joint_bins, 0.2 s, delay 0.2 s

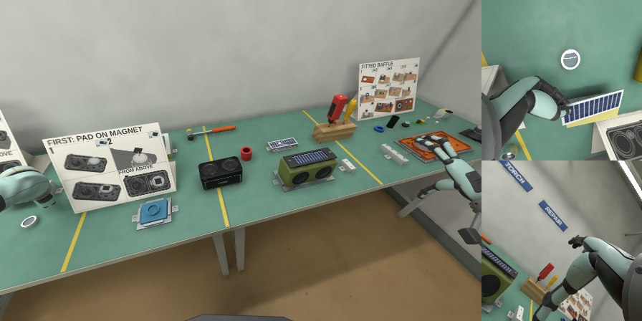R joints -28 77 24 118 44 7 30, 460 -418 244, 76 24 -60, 58 18 80, 81, tips 13 -31 90, 18 109 91, 3 110 91. L joints 37 80 -49 66 69 -58 -92, 487 711 54, 49 83 -27, 14 23 96, 0, tips 13 -34 104, 17 -45 105, 4 -45 106. Torso joints 238. Base. Head 2 37. Camera 148 3 566, 71 2 -70, 3 -100 0

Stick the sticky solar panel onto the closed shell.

172 116 99 128 130 89 137 255 128 128 130 128 127 129 127 126 130 122 143 129 150 134 116 151 1 128 126 126 128 129 127 128 129 128 128 128 128 128 128 128
